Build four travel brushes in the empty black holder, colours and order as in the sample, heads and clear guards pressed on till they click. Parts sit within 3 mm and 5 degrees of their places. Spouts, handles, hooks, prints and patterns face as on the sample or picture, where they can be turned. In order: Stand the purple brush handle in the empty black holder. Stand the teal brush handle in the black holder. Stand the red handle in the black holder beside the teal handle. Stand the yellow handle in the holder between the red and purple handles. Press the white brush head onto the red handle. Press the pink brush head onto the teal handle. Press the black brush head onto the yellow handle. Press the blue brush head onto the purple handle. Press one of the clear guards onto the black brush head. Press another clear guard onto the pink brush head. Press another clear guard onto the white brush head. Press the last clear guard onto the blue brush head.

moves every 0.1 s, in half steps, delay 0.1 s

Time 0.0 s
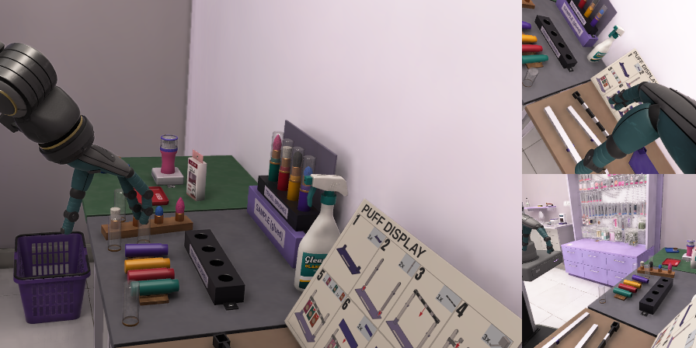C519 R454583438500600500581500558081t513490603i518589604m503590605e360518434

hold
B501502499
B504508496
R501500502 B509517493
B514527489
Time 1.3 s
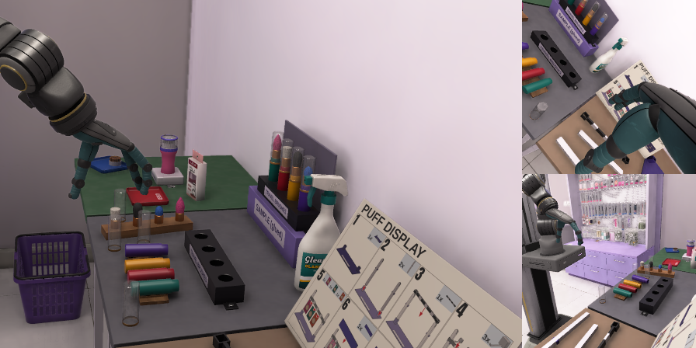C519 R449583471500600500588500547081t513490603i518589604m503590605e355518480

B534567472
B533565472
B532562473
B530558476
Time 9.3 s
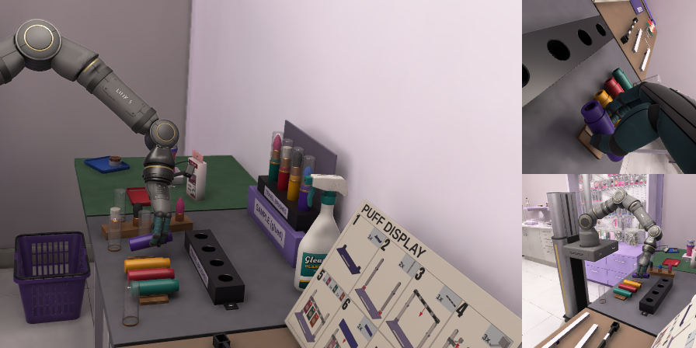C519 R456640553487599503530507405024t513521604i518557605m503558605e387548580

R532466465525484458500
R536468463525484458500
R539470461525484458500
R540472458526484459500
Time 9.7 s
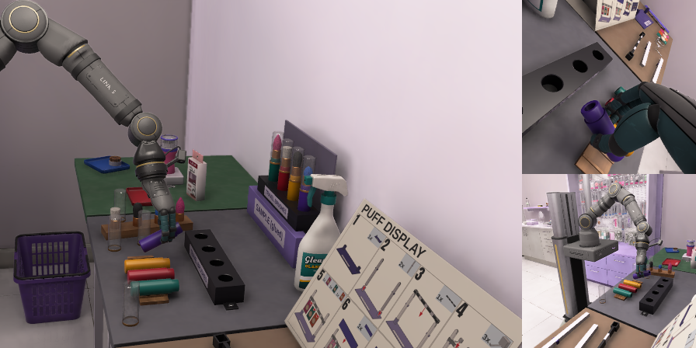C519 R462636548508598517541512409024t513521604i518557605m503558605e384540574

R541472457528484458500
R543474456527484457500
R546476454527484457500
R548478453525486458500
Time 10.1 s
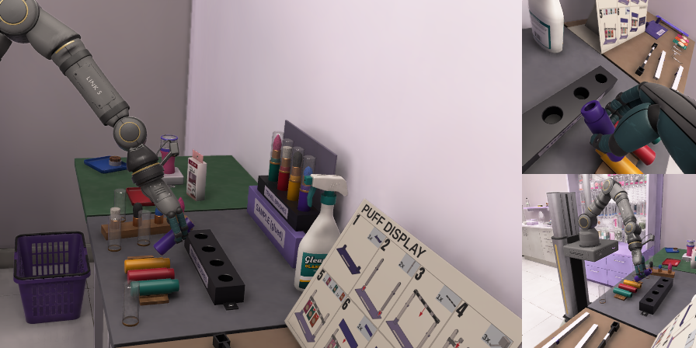C519 R469632542527591532551514415024t513521604i518557605m503558605e384534563

R550480452525486458500
R550480452525484458500
R553480452525484458500
R553482452527484457500
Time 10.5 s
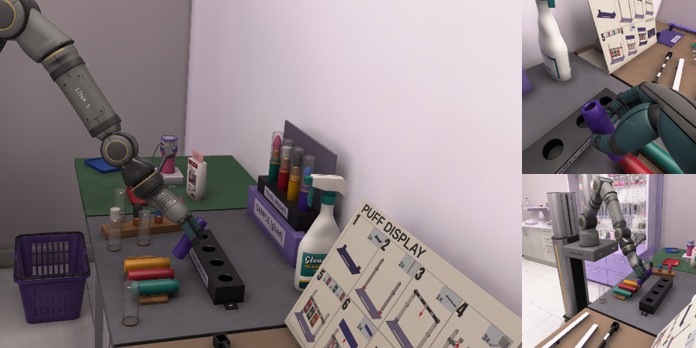C519 R477629535543578546561513422024t513521604i518557605m503558605e387534543

R554486451527484457500
R553492452529484456500e513558375
R553496452529484456500
R550504456527484457500
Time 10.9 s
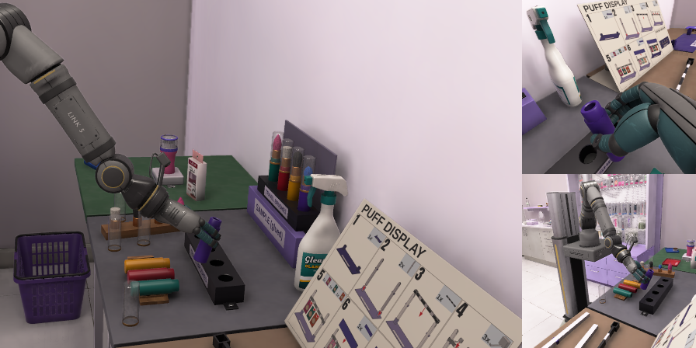C519 R486626528554560559569508428024t513521604i518557605m503558605e388541524

R543514460526484459500
R534522468522486464500
R523524476518488472500
R513522487513492480500
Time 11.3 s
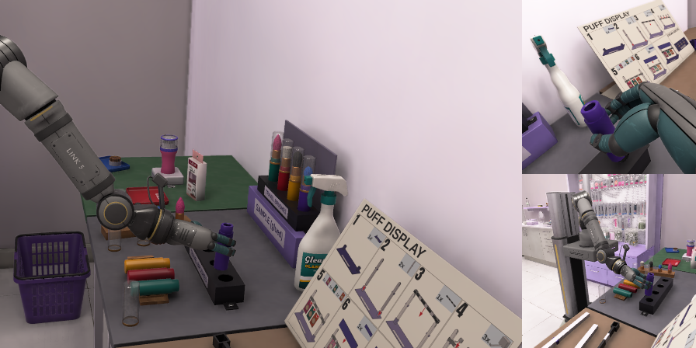C519 R492628523559540570576502435024t513521604i518557605m503558605e391554512

R506516494
R502510499506498494500t502510498
hold
hold
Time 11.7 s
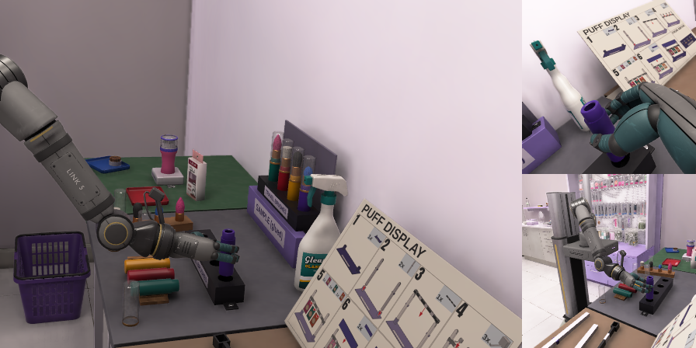C519 R493630522560534572577500436024t513521604i518557605m503558605e392559510

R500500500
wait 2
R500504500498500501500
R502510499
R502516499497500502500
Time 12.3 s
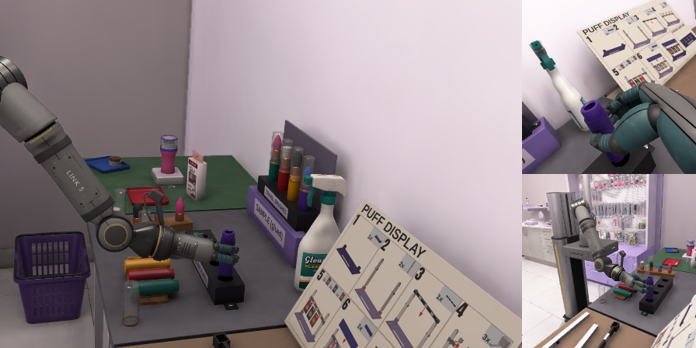C519 R493630522560535572577500436024t513521604i518557605m503558605e392559510

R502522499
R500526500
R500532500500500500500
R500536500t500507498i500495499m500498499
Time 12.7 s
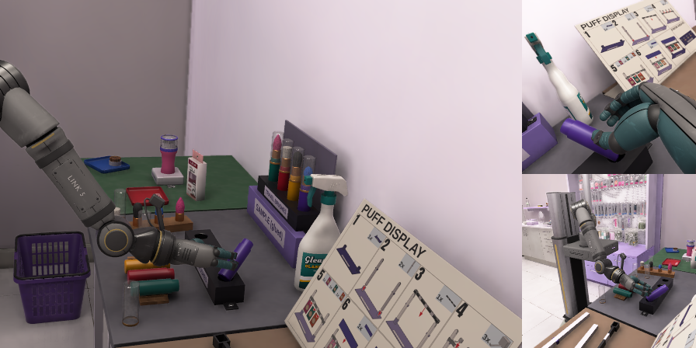C519 R493634522559536572577500436011t515529603i518551603m503555604e393562510

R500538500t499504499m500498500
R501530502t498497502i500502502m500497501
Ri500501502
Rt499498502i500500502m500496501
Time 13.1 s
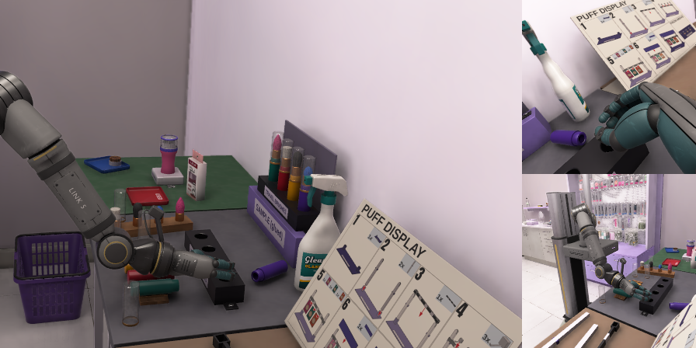C519 R493639522559535572577500436010t513529604i518551605m503552605e394566510

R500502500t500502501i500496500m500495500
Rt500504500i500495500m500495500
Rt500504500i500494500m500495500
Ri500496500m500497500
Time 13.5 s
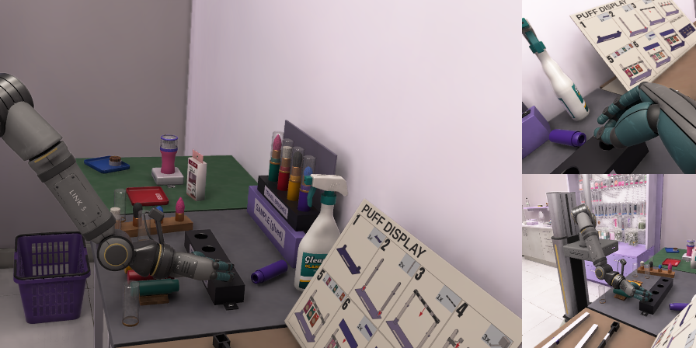C519 R493639522559535572577500436002t513532604i518546606m503547605e394566510

R499490498t500492500i500508500m500508500
R496474498498500501500t500486500i500516500m500513500
R503464501490502506500t500485500i500517500m500515500
R515460512480502513500m500510500
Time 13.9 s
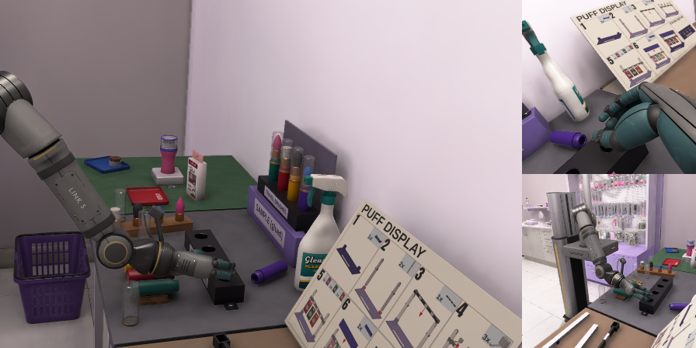C519 R493637521559537572577500436024t513521605i518558606m503557605e393563510

R530468528471504521500
R545476545464504525500
R557488556462506529500
R564496563459506529500
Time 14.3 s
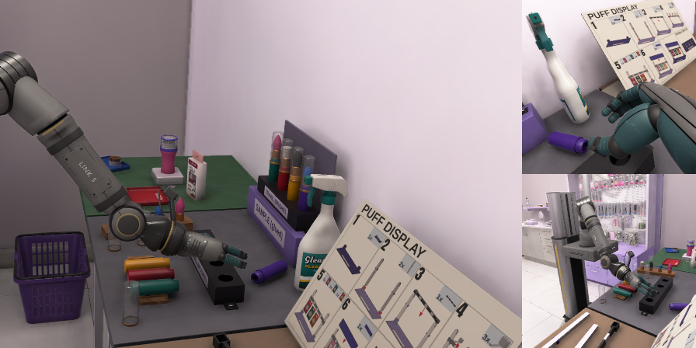C519 R498634526555555563576498435033t513517604i518563606m503563605e396556518

R566504567457506530500
R567510568457506530500
R564516566461506528500
R558520560462506526500
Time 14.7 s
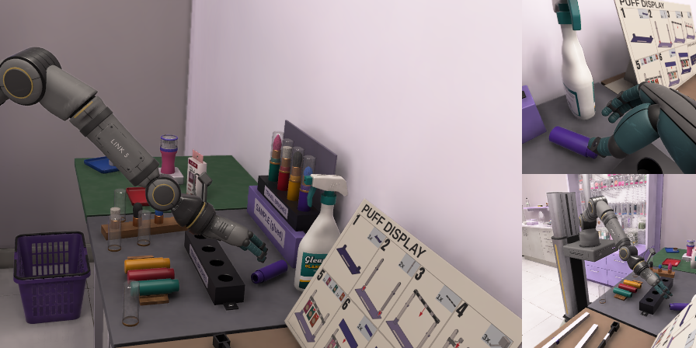C519 R508636535546575547574496433034t513516604i518563606m503563605e402558535

R545522547469506522500
R530520533475504516500
R516516518
hold
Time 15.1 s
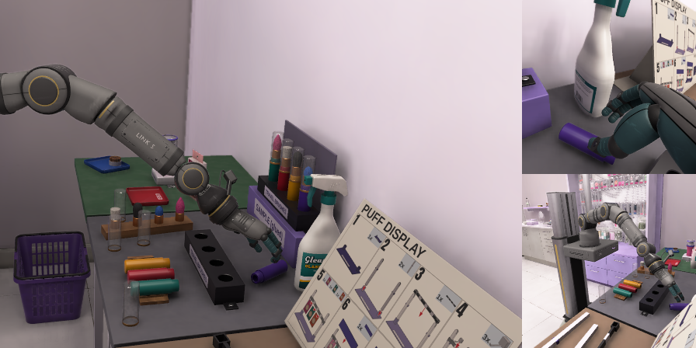C519 R514639541539585534573494432034t513516604i518563606m503563605e405566547

R501504502497500502500
R500500500498500501500
hold
hold
R500502500
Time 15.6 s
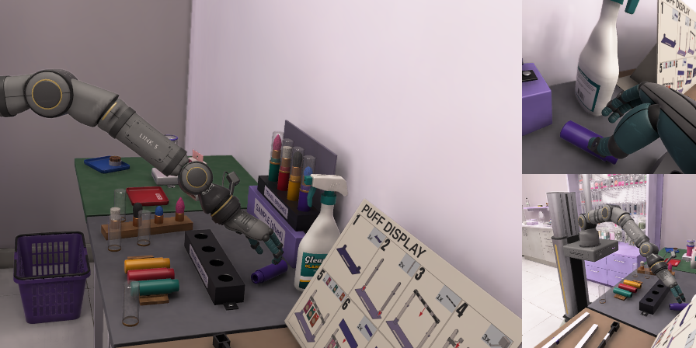C519 R514640541538586533573493432034t513516604i518563606m503563605e406567547

R500516500
R500532500
R500548500
R499556498
R499548498
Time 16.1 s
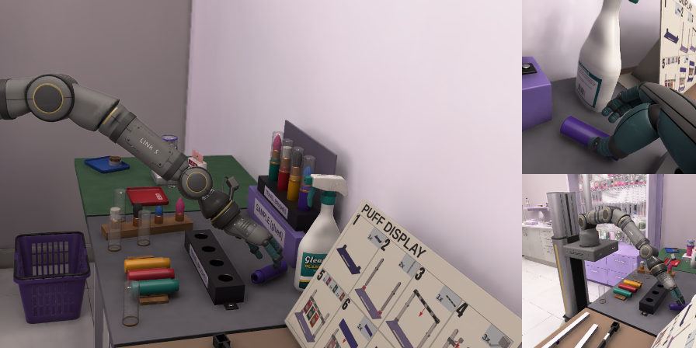C519 R514645542538586533573493432034t513516604i518563606m503563605e406572548

R499536498
hold
hold
hold
